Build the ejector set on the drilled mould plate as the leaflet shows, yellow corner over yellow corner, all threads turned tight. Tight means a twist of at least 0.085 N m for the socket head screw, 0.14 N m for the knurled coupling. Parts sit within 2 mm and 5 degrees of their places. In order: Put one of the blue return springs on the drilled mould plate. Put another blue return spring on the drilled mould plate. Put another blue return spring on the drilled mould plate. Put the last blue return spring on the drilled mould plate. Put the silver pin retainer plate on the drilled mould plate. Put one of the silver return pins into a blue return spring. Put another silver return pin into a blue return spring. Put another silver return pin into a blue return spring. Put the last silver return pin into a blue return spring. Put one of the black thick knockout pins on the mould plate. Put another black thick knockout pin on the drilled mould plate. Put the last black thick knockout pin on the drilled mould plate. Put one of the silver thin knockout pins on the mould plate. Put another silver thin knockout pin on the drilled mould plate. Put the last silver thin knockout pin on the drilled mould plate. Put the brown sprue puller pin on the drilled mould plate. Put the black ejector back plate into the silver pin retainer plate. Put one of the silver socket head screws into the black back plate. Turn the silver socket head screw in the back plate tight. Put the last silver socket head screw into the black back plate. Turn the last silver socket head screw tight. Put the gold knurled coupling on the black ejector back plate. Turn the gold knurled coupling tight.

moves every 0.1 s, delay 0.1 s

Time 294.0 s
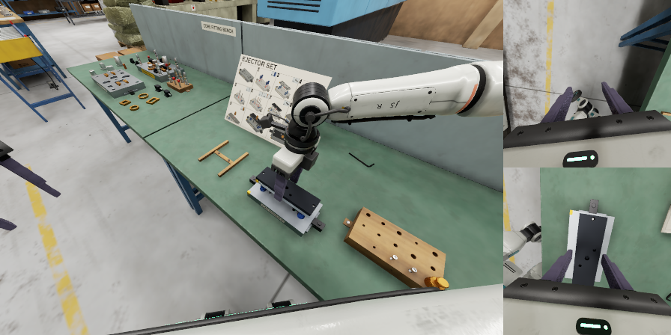C549 R525605321500600500567500575072e596521301 L381583295500600500540500592072e362534224 E493549

R500500499
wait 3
R500487500
R500474500
R500465500
R500462500e501481494
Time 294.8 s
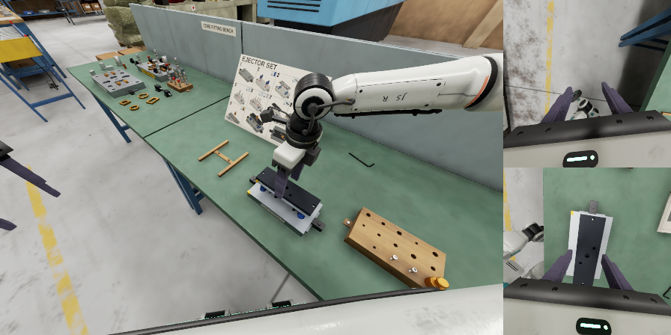C549 R525597321500600500567500575072e596517299 L381583295500600500540500592072e362534224 E493549

R500469500e500483495
R500480500
R500491500
hold
hold
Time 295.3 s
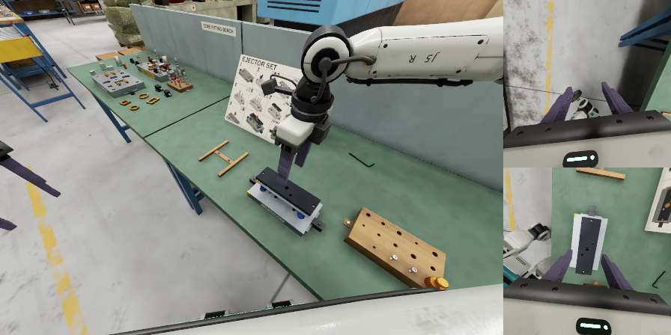C549 R525585321500600500567500575072e596512298 L381583295500600500540500592072e362534224 E493549

R500500500 B500500499
B500500491
B500500478
R501500500 L501500501 B500500463
B500500449
R501500500 L501500501 B500500439
